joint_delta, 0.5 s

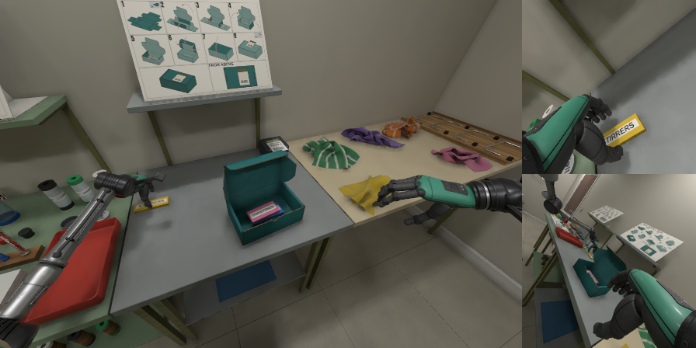R joints 22 82 -32 94 150 -61 -90, 428 -308 187, 16 46 -88, 26 84 48, 70, tips 15 4 124, 21 89 125, 4 89 125, -13 90 122, -27 92 108. L joints 17 38 -5 86 17 -60 31, 557 453 48, 11 6 -99, -90 -42 -12, 59, tips 15 -10 124, 21 -84 125, 4 -84 125, -13 -84 121, -28 -87 109. Torso joints 352. Base. Head 4 38. Camera 101 6 560, 77 6 -64, 7 -100 0

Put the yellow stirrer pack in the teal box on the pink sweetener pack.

R501499500500498500502501t500499500i500500500m500500500r500500500l500500500 L539481476414527503466500t500501500i500500500m500500500r500500500l500500500 B500500500
